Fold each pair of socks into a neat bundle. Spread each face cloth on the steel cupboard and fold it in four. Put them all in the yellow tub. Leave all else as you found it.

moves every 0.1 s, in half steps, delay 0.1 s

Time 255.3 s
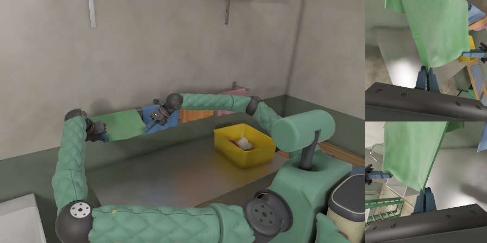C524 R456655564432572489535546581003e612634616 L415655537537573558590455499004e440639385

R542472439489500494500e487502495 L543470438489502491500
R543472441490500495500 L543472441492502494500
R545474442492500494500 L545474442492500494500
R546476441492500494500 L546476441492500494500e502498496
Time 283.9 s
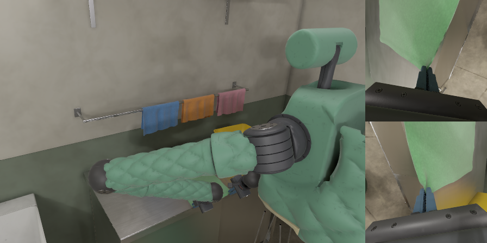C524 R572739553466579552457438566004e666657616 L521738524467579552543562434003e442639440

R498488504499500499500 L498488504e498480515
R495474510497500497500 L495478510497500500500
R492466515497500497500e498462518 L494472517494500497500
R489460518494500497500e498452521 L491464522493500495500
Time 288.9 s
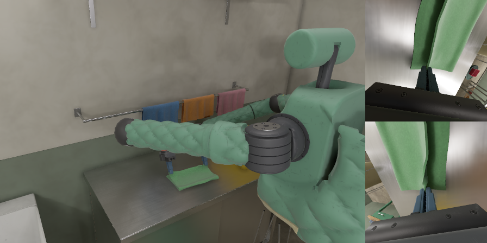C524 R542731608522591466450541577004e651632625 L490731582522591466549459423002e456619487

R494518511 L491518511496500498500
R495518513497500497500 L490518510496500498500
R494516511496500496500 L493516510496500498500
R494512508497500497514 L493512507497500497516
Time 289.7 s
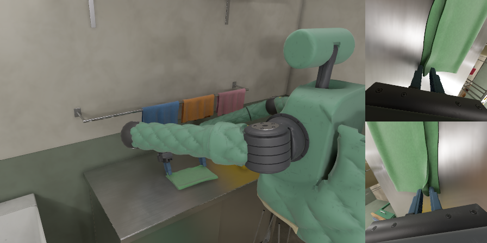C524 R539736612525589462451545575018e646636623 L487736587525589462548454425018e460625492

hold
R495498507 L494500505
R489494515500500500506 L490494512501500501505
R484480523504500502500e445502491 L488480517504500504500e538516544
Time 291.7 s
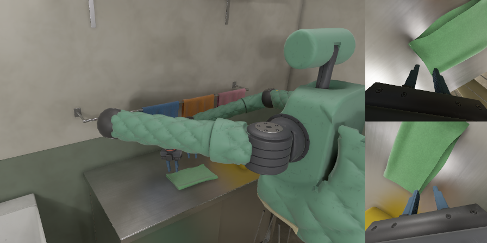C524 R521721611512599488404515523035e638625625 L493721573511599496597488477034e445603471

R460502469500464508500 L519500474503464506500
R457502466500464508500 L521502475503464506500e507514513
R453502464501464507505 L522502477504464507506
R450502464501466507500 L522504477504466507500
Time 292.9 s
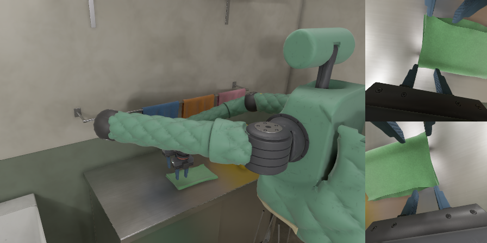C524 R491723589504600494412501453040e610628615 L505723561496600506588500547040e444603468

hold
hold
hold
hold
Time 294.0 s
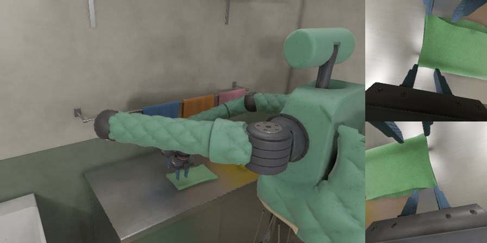C524 R491723589504600494412501453040e610628615 L505723561496600506588501547040e444603468

R497530494 L501530499e514530527
R495540494 L500540497
R493548493 L501546499
R495546494 L500546497
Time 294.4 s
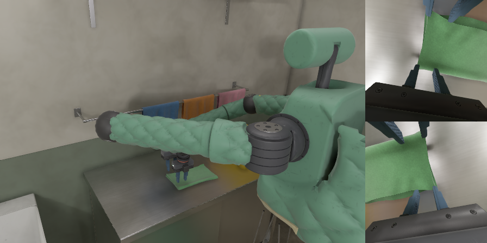C524 R490729588504600494412501453034e608631614 L504729561496600506588500547034e444606469

R497534494 L500534497
R499522496501500501500 L502522496
R502510496 L503510497
L504504499
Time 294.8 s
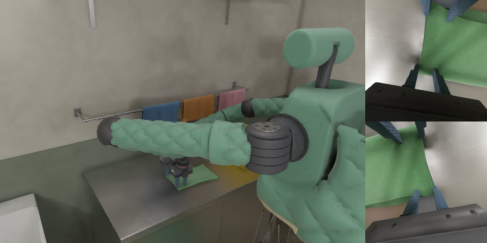C524 R489736587504600494412501453034e606636612 L504736561497600506588500547034e445611469

hold
hold
hold
R501506499 L501508499
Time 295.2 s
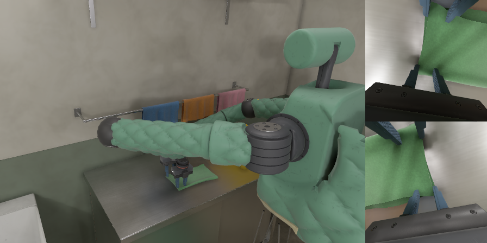C524 R489737587504600494412500453034e606636611 L504737561496600506588500547034e445611470

R501512499 L501514499
R501512499 L503512497
R501508499
hold
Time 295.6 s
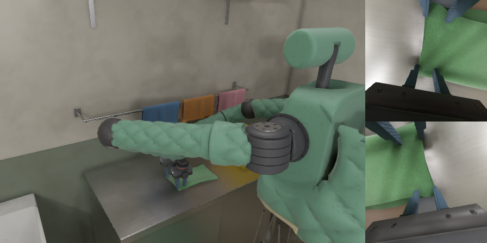C524 R488738587504600494412500453034e606637611 L504738561496600506588500548034e445612470

hold
L503508497
hold
hold
R503504500500500500496 L504504496499500501495
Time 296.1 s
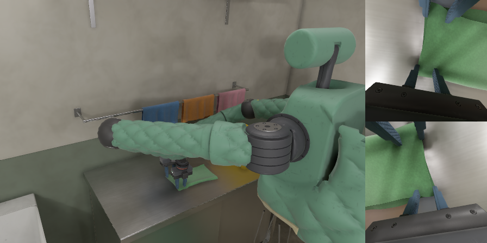C524 R488738587504600494412501453034e606637611 L504738561496600506588500548034e445612470

L506506497
R506506500500500500496 L507506499499500501490
hold
R507504502500500500496 L507506499500500500497
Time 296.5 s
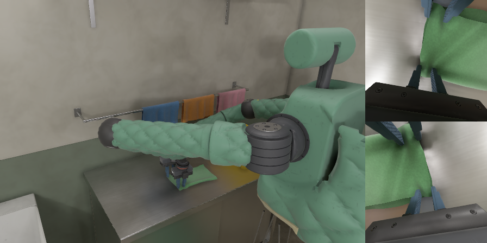C524 R489738587504600494412501453026e606637611 L504738561496600506588501548024e446612470

R507504502
R507506502500500500496 L507506499500500500497
R507506502 L510506499
R507506502500500500496 L510506499499500501495
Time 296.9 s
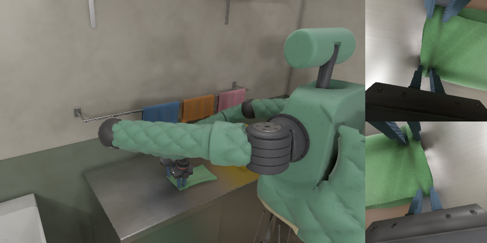C524 R489738587504600494412501453019e606637611 L504738562496600506588500548019e446612470

R508506503 L508506500
R508506503500500500492 L508506500500500500493
R510506502501500501492 L511506500500500500493
R510506502 L511506500
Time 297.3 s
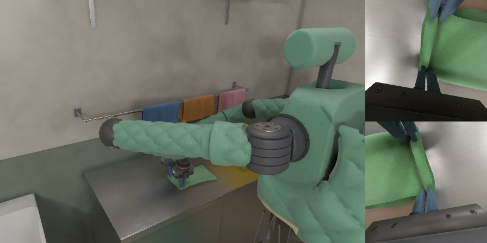C524 R490738588503600494412500453006e608637612 L505738562496600506588501548006e446613471

R508506503 L511506500
hold
hold
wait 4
R508496503502500496500 L508496500500502497500
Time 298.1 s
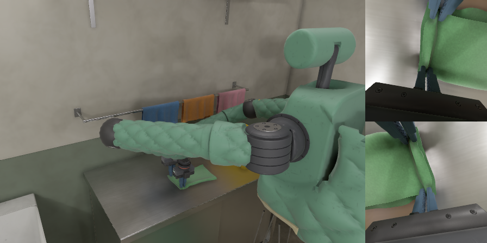C524 R491738588503600494412500453006e608637612 L506738562496600506588501548006e446613472

R513486505505500493500 L513486502502502493500
R513480505505500493495 L514480503503500492500
R513476505505500493500 L514476501503500492500
R511474503503500492500 L511476500505500493495
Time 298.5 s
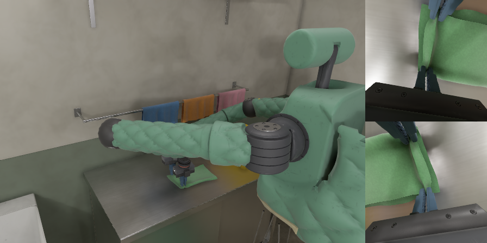C524 R492735589507600496412504453005e608635613 L507735563500600507588497547006e446612470

R510478502503500492500 L511480500503500494500
R506486500503500494500 L510488502
hold
L504502499
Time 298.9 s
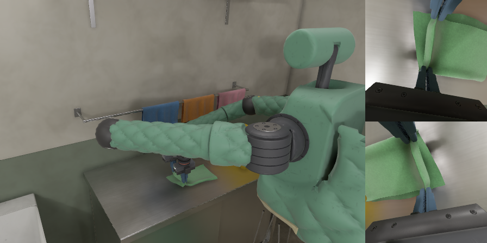C524 R494731589512599498412510453004e607632613 L509731564504599510588492547004e444611468

hold
hold
hold
hold
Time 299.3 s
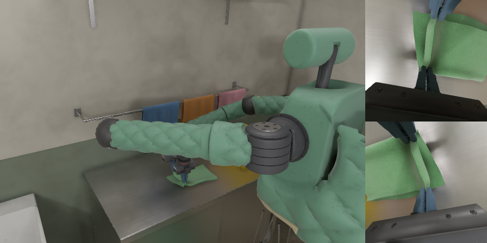C524 R494731590512599498412510453004e607632613 L509731564504599509588492547004e444611467

hold
L506502497
hold
L506500497
hold
R503500500
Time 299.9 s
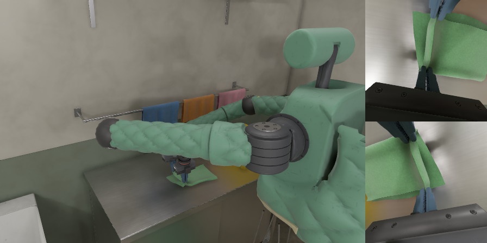C524 R494731589512599498412510453004e607632613 L509731564504599509588492547004e444611467

R503502500 L503504497
R499508499500500503500 L500510497499500501500
R494516497498500507500 L497518494498500504500e514518527
R493520495497500508500 L496520493498500507500
R493520495497500508500 L495520494497500508500
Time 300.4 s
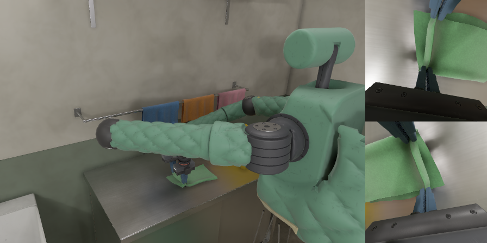C524 R493732589510599498412508453004e607633613 L508733563503600509588493547004e445611468

R493520495497500508500 L495522494495500507500
R495520494497500508511 L495520494495500507511
R493512495 L493512493
R493502495499500501519 L495504494499500501521
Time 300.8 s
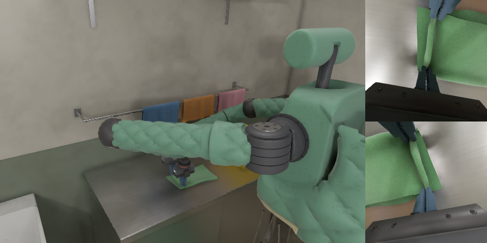C524 R491737588504600494412501452015e608637612 L506737562497600506588500547015e446613471

R493500493500500500500 L493500493
R493500493 L493500493
hold
R500498497 L501500499
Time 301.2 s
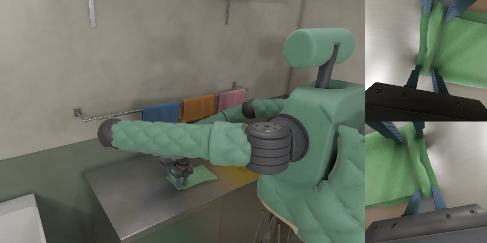C524 R489737587504600494412501453030e607637611 L504737561497600506588500548030e445612469

R501492499e470510482 L503492500
R501480499500500500512e469504485 L503482500500500503512
R501464499e476498489 L504466499
R507452499500500500518 L507454499500500500518
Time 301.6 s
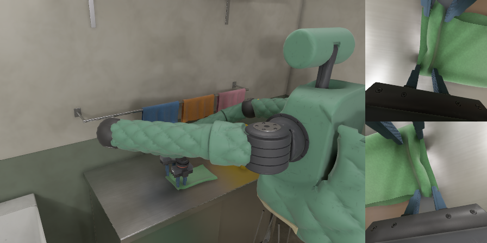C524 R489735587504600494412501452030e607635612 L504735561497600506588500548030e445611469

R525454507 L522454507
R543464514500500500505 L540466514500502500504e518500540
R554476523 L553478522e526506555
R558486525500500500505 L556484525499500501506e529512558
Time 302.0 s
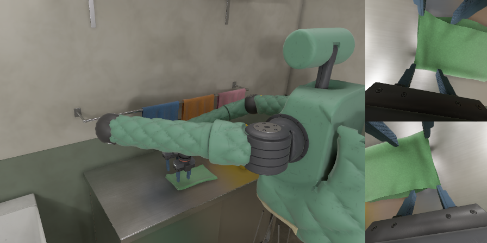C524 R493726589504600495412501453053e612631616 L508726563497600507588499547052e445606470

R560494524 L557492523e530522556
R560498524500500500506 L557496526500500500506e532526555
R557498523 L556498525e535522558
R552500520 L549500523
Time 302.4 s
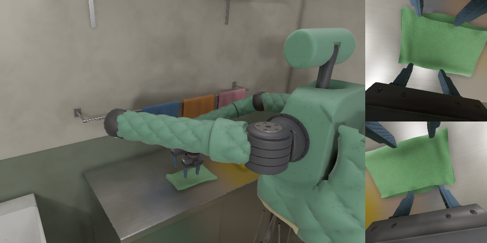C524 R507723595503600495412500453064e627628622 L521723570497600506588500547064e451606482

R539500516 L538502517
R524500508 L524502511
R511502503 L511502503
hold
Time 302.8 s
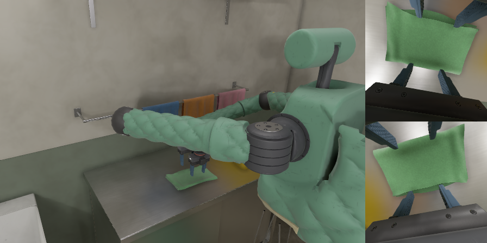C524 R514723598503600494412500452064e633628623 L527723573497600506588500547064e454607487

R499500496
hold
hold
hold
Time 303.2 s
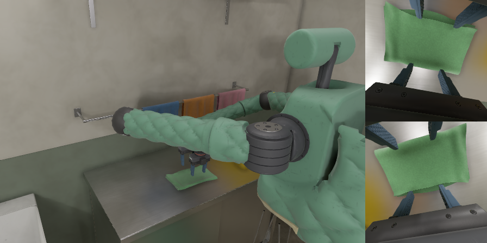C524 R514723599503600494412500453064e633628623 L528723574497600506588500547064e454608487

R499500496
hold
L500500497
hold
hold
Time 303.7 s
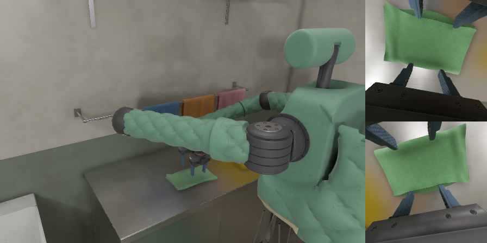C524 R514723598503600494412500453064e633628623 L528723574497600506588500547064e454607487

hold
R499508496 L502508496
R499516496 L500518497
R497530494 L499532496
R496540493e458532481 L497540494499498501500
